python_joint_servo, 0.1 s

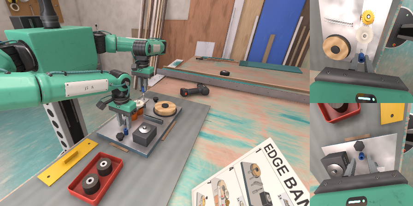R joints 95 31 -104 110 90 -78 -12, 522 -90 895, 0 0 -100, -100 0 0, 36. L joints 82 41 -77 121 -92 100 -11, 475 143 965, 0 0 -100, -100 0 0, 19. Torso joints 596. Base. Camera 891 -487 1317, -41 75 -51, 88 48 -1
right.servo_j([1.663, 0.542, -1.818, 1.914, 1.571, -1.355, -0.204])
right.gripper.move(0.036)
left.servo_j([1.424, 0.715, -1.346, 2.112, -1.604, 1.739, -0.194])
left.gripper.move(0.019)
torso.move(0.596)
base.move(0.000, 0.000, 0.000)

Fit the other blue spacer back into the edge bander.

right.servo_j([1.657, 0.540, -1.820, 1.911, 1.566, -1.352, -0.203])
left.servo_j([1.422, 0.715, -1.346, 2.113, -1.605, 1.738, -0.194])
left.gripper.move(0.000)
